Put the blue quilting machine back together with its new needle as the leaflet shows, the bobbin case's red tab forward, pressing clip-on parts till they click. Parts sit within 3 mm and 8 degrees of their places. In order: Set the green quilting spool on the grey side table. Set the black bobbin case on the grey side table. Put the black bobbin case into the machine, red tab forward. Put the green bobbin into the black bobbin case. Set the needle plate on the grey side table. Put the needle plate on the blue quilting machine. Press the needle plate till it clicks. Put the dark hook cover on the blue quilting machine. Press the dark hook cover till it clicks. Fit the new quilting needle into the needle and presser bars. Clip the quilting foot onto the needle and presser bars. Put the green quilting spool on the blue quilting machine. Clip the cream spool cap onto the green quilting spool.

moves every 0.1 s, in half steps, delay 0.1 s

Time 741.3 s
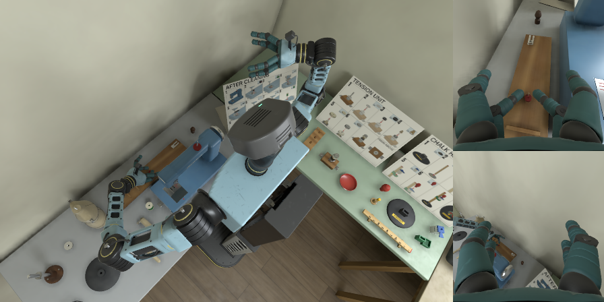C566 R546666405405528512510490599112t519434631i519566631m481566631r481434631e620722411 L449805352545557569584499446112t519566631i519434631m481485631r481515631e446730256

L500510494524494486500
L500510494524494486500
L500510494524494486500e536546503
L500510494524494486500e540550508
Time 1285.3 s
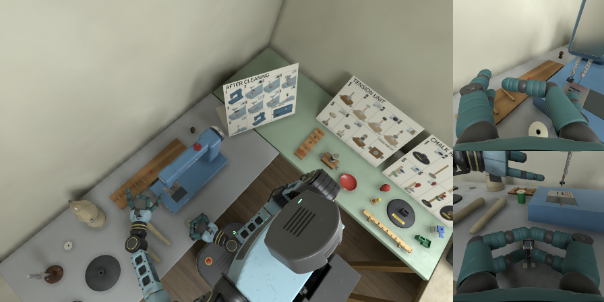C566 R499812290415528545547500588000t519494609i519507609m481512609r481488609e598764310 L447794319499518598600500501025t519475604i519434631m481434631r481575627e486754205

R504484500491500482500
R504488498
R504492498
hold
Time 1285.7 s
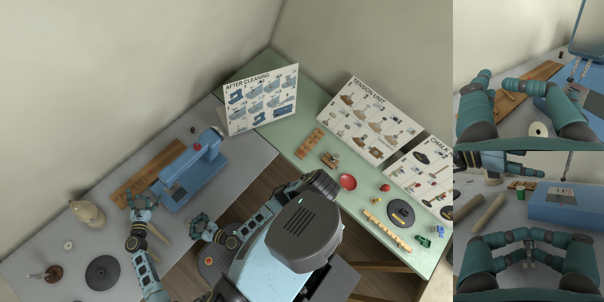C566 R499810290418537544547500588000t519494609i519507609m481512609r481488609e600764312 L447794319499518598600500501025t519475604i519434631m481434631r481575627e486754205

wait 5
Ri500498499
hold
R501498502
R495490509498500496500
R488478518498502494500
R478464531494504491500
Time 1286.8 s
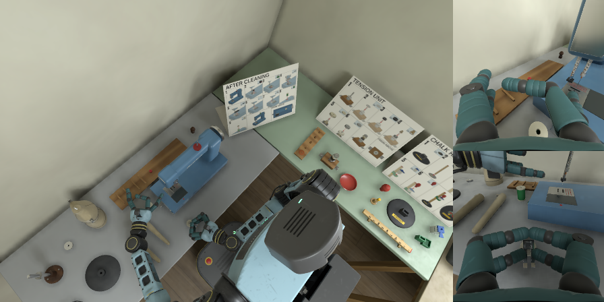C566 R499809290418538544547500588000t519494609i519507609m481512609r481488609e600764313 L447794319499518598600500501025t519475604i519434631m481434631r481575627e486754205

R470456543493508488500
R468458554489512483500
R469466562488518481500e477496514
R473474567485520480500
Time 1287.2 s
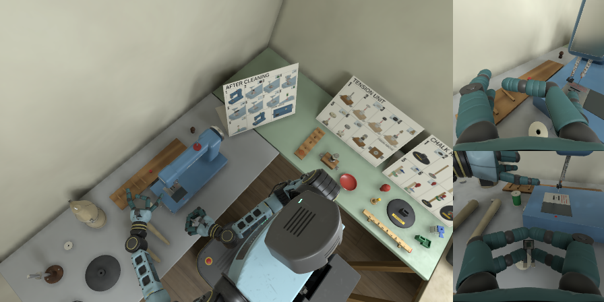C566 R495804296422544545550500587000t519494609i519507609m481512609r481488609e599763314 L447794319499518598600500501025t519475604i519434631m481434631r481575627e486754205

R475478571485522478500
R474484573485522478500
R469490573485522478500t500500499
R468498571485520480500
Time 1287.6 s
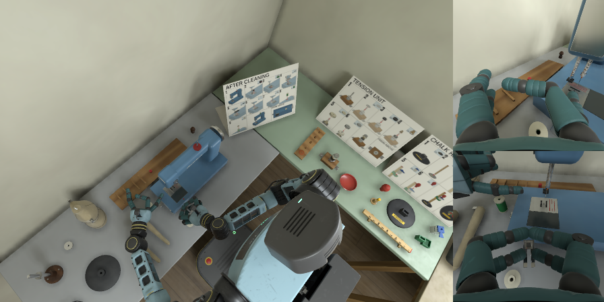C566 R491800307434557549560500580000t519494609i519507609m481512609r481489609e595763316 L447794319499518598600500501025t519475604i519434631m481434631r481575627e486754205

R470502564484518483500
R474504554488514486500e467496488
R479504545489512489500e475498476
R488502529r500503499e486500476
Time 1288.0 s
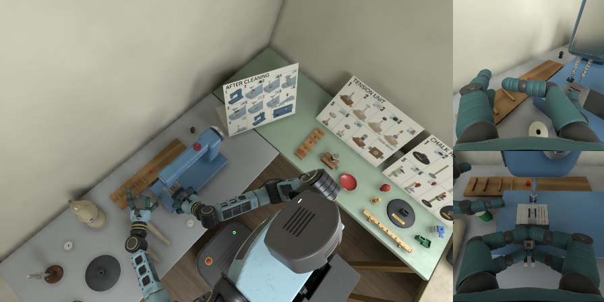C566 R485801319446568550568500573000t519494608i519507608m481512609r481489609e587762315 L447794319499518598600500501025t519475604i519434631m481434631r481575627e486754205

R496502517
Rt500501500
hold
Rt500502499i500498499
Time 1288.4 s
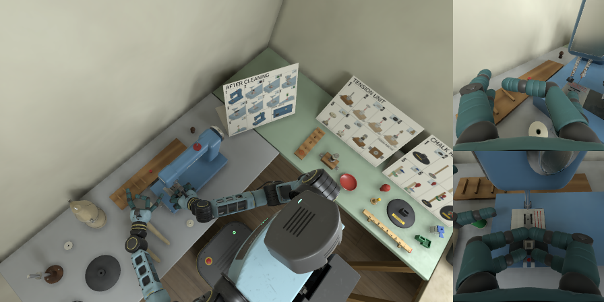C566 R484801322449570550570500572000t519493609i519507608m481512609r481489609e586762313 L447794319499518598600500501025t519475604i519434631m481434631r481575627e486754205

R502498499t500502499
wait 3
Rt500501499
Ri500499499
R503502501499500498500
R501506502496498495500e495502493
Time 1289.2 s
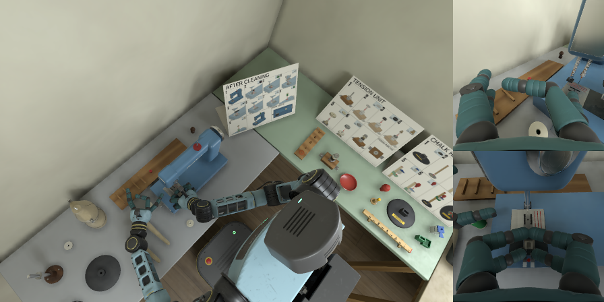C566 R484801322449570550570500572000t519494609i519507609m481512609r481488610e586762313 L447794319499518598600500501025t519475604i519434631m481434631r481575627e486754205

R499510503493498492500e493502488
R497514503490496491500e493502483
R499514503493496492500e493500483
R501512502493498494500e497500482
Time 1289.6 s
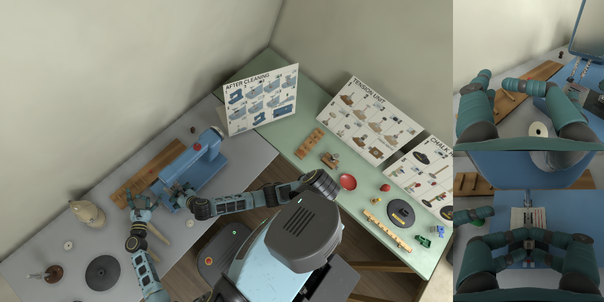C566 R483803322451574547569500572000t519494608i519507608m481512609r481488610e585762311 L447794319499518598600500501025t519475604i519434631m481434631r481575627e486754205

R503508501e499500481
R503508501e501502480
R503506501e501502482
hold
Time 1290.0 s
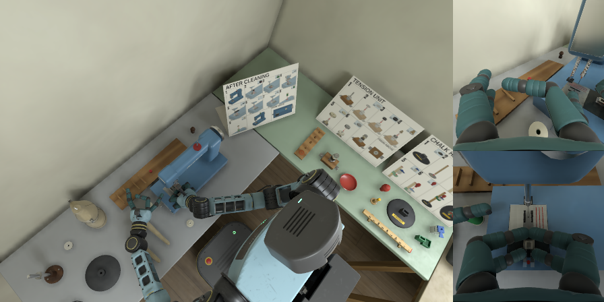C566 R483805323452576545568500573000t519494608i519507608m481512609r481488610e585762308 L447794319499518598600500501025t519475604i519434631m481434631r481575627e486754205

hold
hold
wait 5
R502502499
Re501500487
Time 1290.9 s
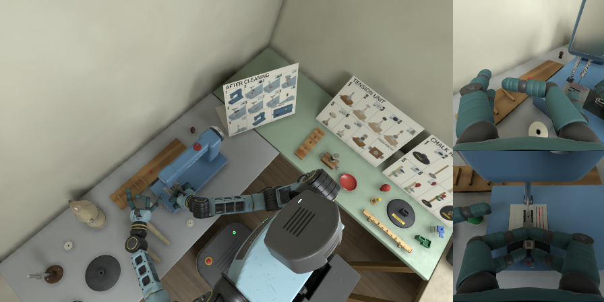C566 R483805323452576545569500573000t519494608i519507608m481512609r481488610e585762307 L447794319499518598600500501025t519475604i519434631m481434631r481575627e486754205

hold
hold
hold
hold
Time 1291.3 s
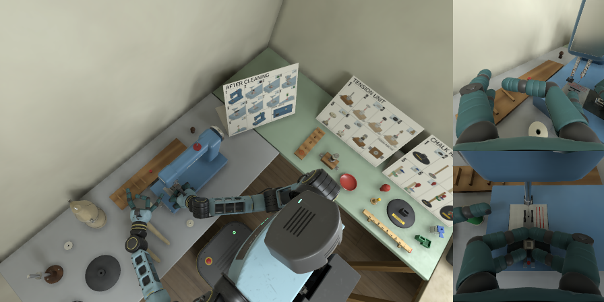C566 R483805323452576545569500573000t519494608i519507608m481512609r481489609e585762305 L447794319499518598600500501025t519475604i519434631m481434631r481575627e486754205

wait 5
Rt500500499i500499499r500502498
Rt500495500i500504500m500501499r500499499
Rt500489501i500510501m500505500r500494500
Rt500488501i500511501m500507500r500493500
Rm500507501r500492501
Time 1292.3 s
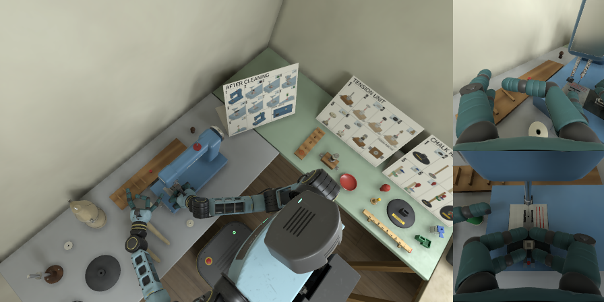C566 R483806323452576545569500573005t519490609i519510609m481513608r481488608e585762305 L447794319499518598600500501025t519475604i519434631m481434631r481575627e486754205

Ri500505500m500506501r500493501
Rm500505501r500494501
R503500501
hold
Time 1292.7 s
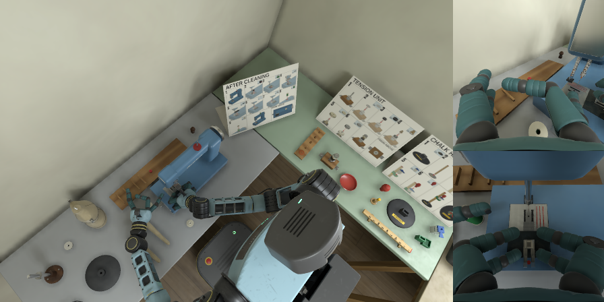C566 R483806322452576545569500573022t519481609i519519609m481519608r481481608e585762305 L447794319499518598600500501025t519475604i519434631m481434631r481575627e486754205

hold
Rm500502501r500498501
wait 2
Rm500501502r500499502
Rr500500502
R503496501m500500502
R503490501r500500501
R503484501504500505500
R506480498515500516500m500499500r500501500
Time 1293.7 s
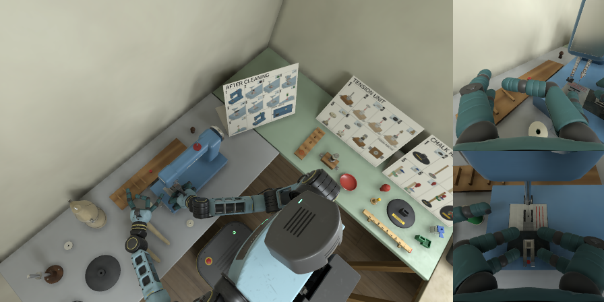C566 R483805323453576545569500573022t519481609i519519609m481521610r481479610e586762305 L447794319499518598600500501025t519475604i519434631m481434631r481575627e486754205

R510480492526500526500m500499499r500502499
R515480490533502534500
R516482487535502538500m500499499r500501499
R516482487535500538500
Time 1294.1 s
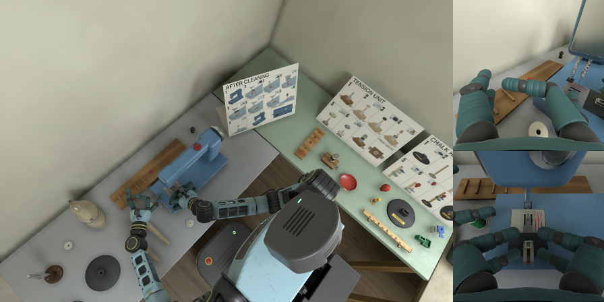C566 R484801322444563554569499572022t519481609i519519609m481520610r481481609e591764304 L447794319499518598600500501025t519475604i519434631m481434631r481575627e486754205

R514486488531500533500
R510490492522500523500
hold
hold
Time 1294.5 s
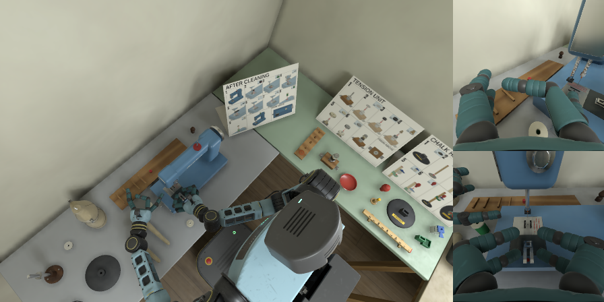C566 R486799320436545562569500572022t519481609i519519609m481519609r481481609e595764304 L447794319499518598600500501025t519475604i519434631m481434631r481575627e486754205

R502498499
hold
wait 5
Lr500503499
Lr500512492
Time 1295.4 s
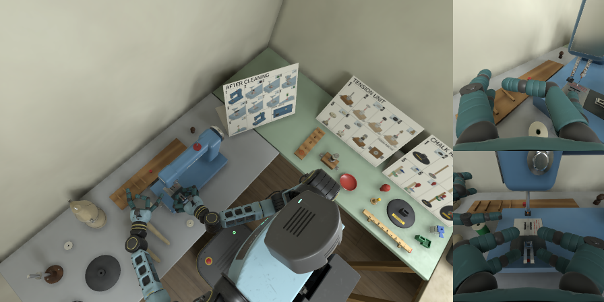C566 R486799320435542563569500572022t519481609i519519609m481519609r481481609e595764304 L447794319499518598600500501025t519475604i519434631m481434631r481576626e486754205

Lr500514491
Lr500512491
hold
hold
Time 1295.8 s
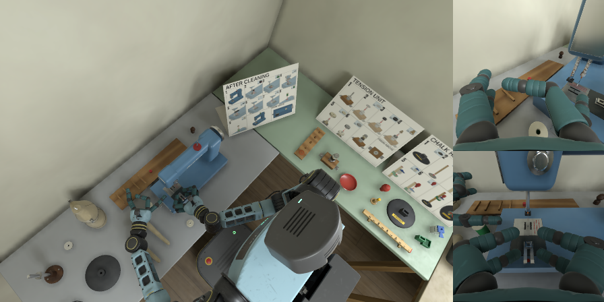C566 R486799320435542563569500572022t519481609i519519609m481519609r481481609e595764304 L447794319499518598600500501025t519475604i519434631m481434631r481589618e486754205

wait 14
R502498499
Re502512506 Le493506494
Re502522506 L503496501e489512489
Re504532505 Le485518484
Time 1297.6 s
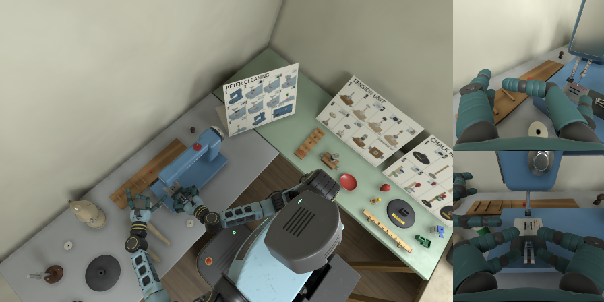C566 R486799320435542563569500572022t519481609i519519609m481519609r481481609e595764304 L447794319499518598600501501025t519475604i519434631m481434631r481590616e486754205

R503496501e505538502 L503494501502500499500e484522481
Re504542500 L502496499e481524480
Re504548500 Le478526479
Re502552499 Le476528479
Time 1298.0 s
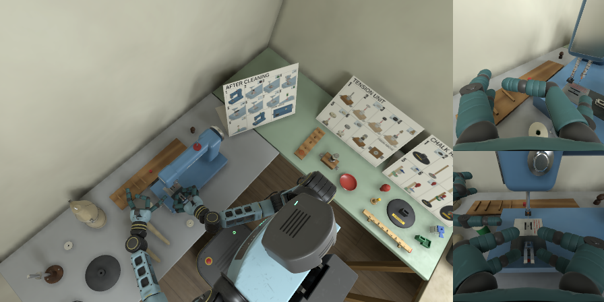C566 R486799320435542563569500572022t519481609i519519609m481519609r481481609e596772305 L447793319499517598600500501025t519475604i519434631m481434631r481590616e482758201

Re500554500 Le474528478
Re499556498 Le474528478
Re497556499 Le473526481
Re495556498 Le473524481
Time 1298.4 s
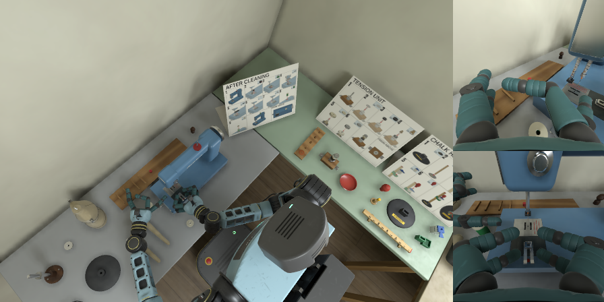C566 R486799320435542563569500572022t519481609i519519609m481519609r481481609e596778304 L447794319499517598600500501025t519475604i519434631m481434631r481590616e479761198

Re495556498 Le472524483
R502500499e492556497 Le472522485
Re492552497 Le473520487
Re490546497 L502500499e476516488
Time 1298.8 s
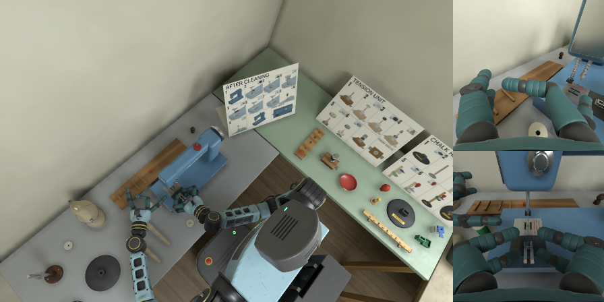C566 R486799320435542563569500572022t519481609i519519609m481519609r481481609e595787304 L447793319499517598600500501025t519475604i519434631m481434631r481590616e475765195

R503500501500500500500e490540497 Le479514491
Re493534499 Le484512493
L503500501
Re496518500 Le493508499
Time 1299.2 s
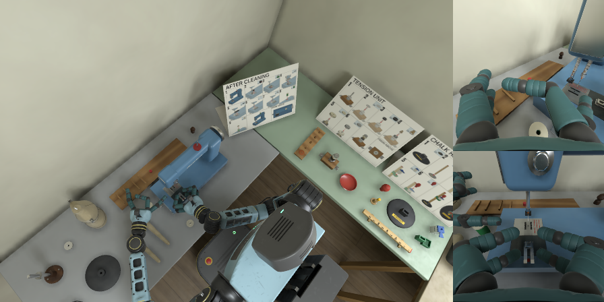C566 R486799320435542563569500572022t519481609i519519609m481519609r481481609e594794304 L447793319499517599600500501025t519475604i519434631m481434631r481590616e471767193

hold
hold
hold
hold
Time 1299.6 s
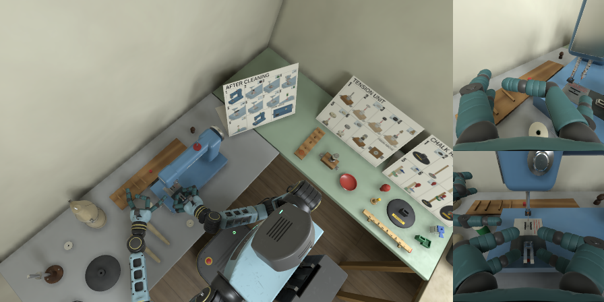C566 R486799320435542563569500572022t519481609i519519609m481519609r481481609e593796304 L447794319499517599600500501025t519475604i519434631m481434631r481590616e470768193

L493502526502514499500
L485506554502528499500
L475510577504540500500
L474512584504546500500
L475512586504546500500
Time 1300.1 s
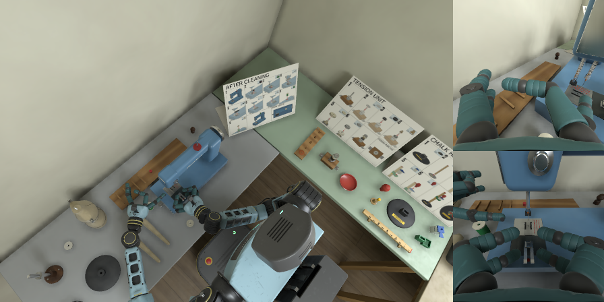C566 R486799320435542563569500572022t519481609i519519609m481519609r481481609e593796304 L445795325511516598599500489025t519475604i519434631m481434631r481590616e469771202

L479510582504544498500
L498510570504538498500
L517512553502530499500
L530516542500522500500
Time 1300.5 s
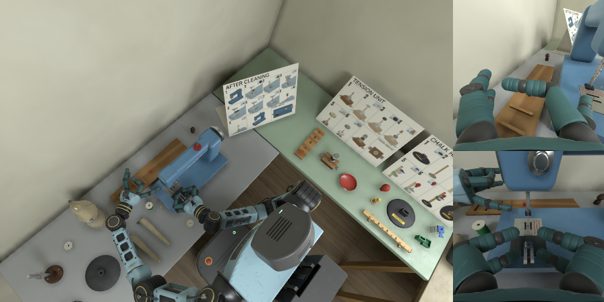C566 R486799320435542563569500572022t519481609i519519609m481519609r481481609e593796303 L442797338535512593594500465025t519475604i519434631m481434631r481590616e468771228

L533518534498518501500
L525514524
L517508515
R502500499
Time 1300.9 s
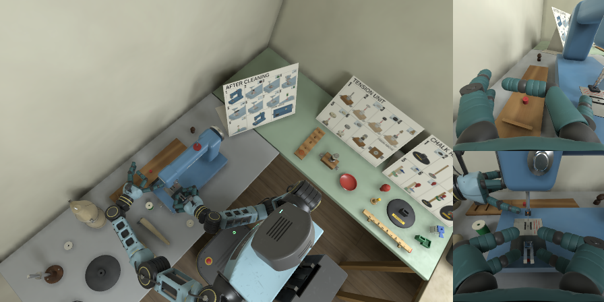C566 R486799320435542563569500572022t519481609i519519609m481519609r481481609e593796303 L447799345546512588589500454025t519475604i519434631m481434631r481590616e470767243

hold
hold
hold
hold
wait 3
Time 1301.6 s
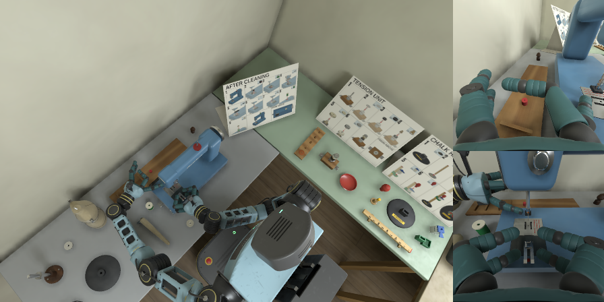C566 R486799320435542563569500572022t519481609i519519609m481519609r481481609e593796303 L447800345546512588589500454025t519475604i519434631m481434631r481590616e470767243

hold
R501512502500498500500
R498524505498496501500
R498530505
R499526503
R503518501
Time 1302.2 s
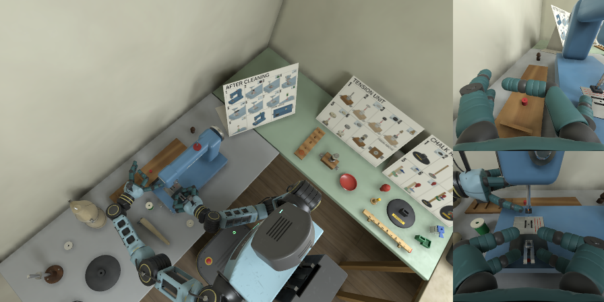C566 R485802321434542562568500573022t519481609i519519609m481519609r481481609e594796304 L447800345546512588589500454025t519475604i519434631m481434631r481590616e470767243

hold
hold
hold
Rt500505500i500495500m500495500r500505500
hold
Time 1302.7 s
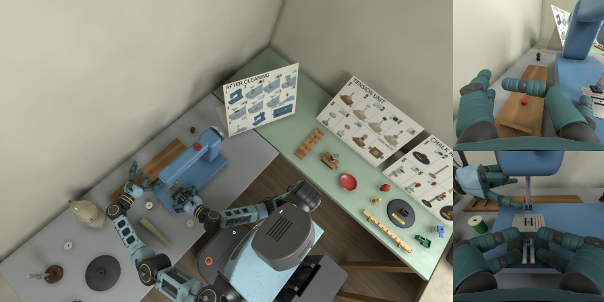C566 R485803321433542561568500573022t519481609i519519609m481519609r481481609e594796304 L447800345546512588589500454025t519475604i519434631m481434631r481590616e470767243

Rt500505500i500495500m500495500r500505500
R501504497t500505500i500495500m500494500r500505500
Rt500505500i500495500r500505500
Rt500505500i500495500m500494499r500505500
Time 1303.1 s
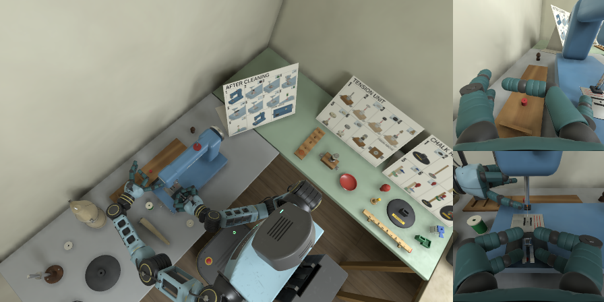C566 R485803321434543561568500573009t519488609i519513609m481516610r481487609e594796304 L447800345546512588589500454025t519475604i519434631m481434631r481590616e470767243

Rt500505500i500495500m500494499r500505500
Rt500505500i500495500m500494499r500503500
Rt500505500i500495500m500499499r500499500
Rt500501498i500498498m500496497r500503497
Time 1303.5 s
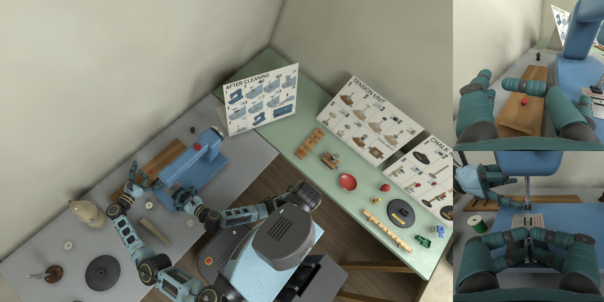C566 R485803321434543561568500573000t519494609i519508609m481514610r481490610e594796304 L447800345546512588589500454025t519475604i519434631m481434631r481590616e470767243

Rt500501497i500496496m500494496r500505496
Rt500501498i500497498m500495498r500505498
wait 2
Rt500494511i500493502
Ri500501505
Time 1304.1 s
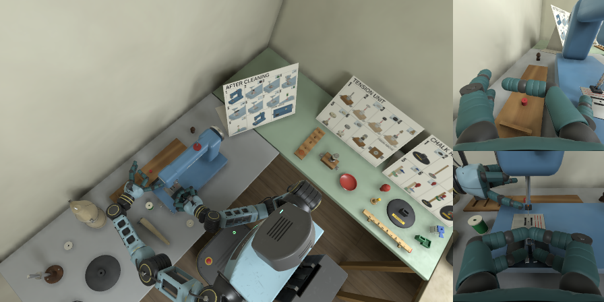C566 R485803321433543561568500573000t519493611i519506610m481514610r481491610e594796304 L447800345546512588589500454025t519475604i519434631m481434631r481590616e470767243

Rt500493510i500503505
Rt500491509i500506506
Rt500490509i500506506
Rt500490508i500505505
